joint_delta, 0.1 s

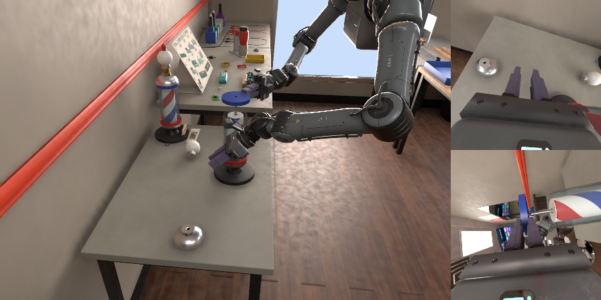R joints 29 32 -81 105 23 -3 -55, 445 94 336, 59 81 0, 0 0 -100, 13. L joints 9 56 -45 103 5 -43 -112, 534 352 199, 76 9 -64, 12 -99 0, 24. Torso joints 569. Base. Camera 402 1251 822, 9 -84 -54, -99 -11 0

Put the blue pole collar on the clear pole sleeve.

R497497499492502507499487
